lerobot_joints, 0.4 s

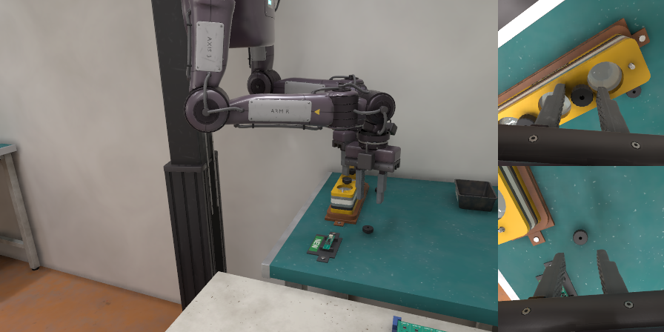R joints -12 3 -13 103 -5 -90 -45, 376 -149 97, 0 0 -100, 89 -46 0, 36. L joints -4 3 -19 94 -68 -88 -142, 347 66 88, 0 0 -100, 75 66 0, 36. Torso joints 902. Base. Camera 278 -992 446, -21 93 -31, 98 20 -5
{"right_j1.pos": -12.2, "right_j2.pos": 3.0, "right_j3.pos": -12.9, "right_j4.pos": 102.7, "right_j5.pos": -4.6, "right_j6.pos": -90.3, "right_j7.pos": -44.9, "right_grip.pos": 33, "left_j1.pos": -3.5, "left_j2.pos": 2.8, "left_j3.pos": -18.8, "left_j4.pos": 93.8, "left_j5.pos": -67.9, "left_j6.pos": -88.4, "left_j7.pos": -141.8, "left_grip.pos": 33, "t1.pos": 901.7, "forward.pos": 0.0, "left.pos": 0.0, "turn_left.pos": 0.0}

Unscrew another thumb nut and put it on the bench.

{"right_j1.pos": -12.2, "right_j2.pos": 3.0, "right_j3.pos": -12.9, "right_j4.pos": 102.8, "right_j5.pos": -4.6, "right_j6.pos": -90.3, "right_j7.pos": -44.9, "right_grip.pos": 33, "left_j1.pos": -3.6, "left_j2.pos": 2.6, "left_j3.pos": -18.6, "left_j4.pos": 93.9, "left_j5.pos": -68.1, "left_j6.pos": -88.7, "left_j7.pos": -141.9, "left_grip.pos": 17, "t1.pos": 901.7, "forward.pos": 0.1, "left.pos": 0.1, "turn_left.pos": 0.0}
